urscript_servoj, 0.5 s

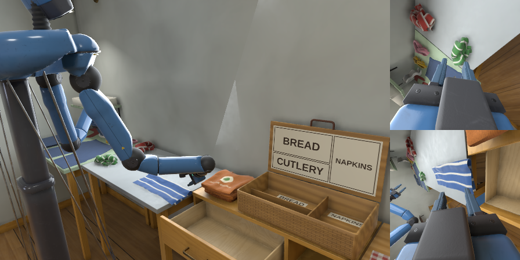R joints 33 15 69 49 -104 -26, 483 -285 933, 14 78 -61, 0 -62 -79, 46. L joints 39 5 120 2 -97 -108, 439 495 1073, 38 27 -88, -85 -28 -45, 39. Torso joints 814. Base. Camera -356 -1269 1547, 66 71 -27, 72 -69 -7
servoj([0.5806, 0.2695, 1.1996, 0.8519, -1.8221, -0.4459]) # right
rq_move(130) # right
servoj([0.6756, 0.0835, 2.0916, 0.0264, -1.6847, -1.8862]) # left
rq_move(150) # left
set_torso([0.814])
set_base([0.000, 0.000, 0.0000])

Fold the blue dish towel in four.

servoj([0.5799, 0.2677, 1.2162, 0.8553, -1.8311, -0.4340]) # right
servoj([0.6757, 0.0884, 2.1015, 0.0263, -1.6996, -1.8860]) # left
set_torso([0.791])
set_base([0.000, 0.000, 0.0001])
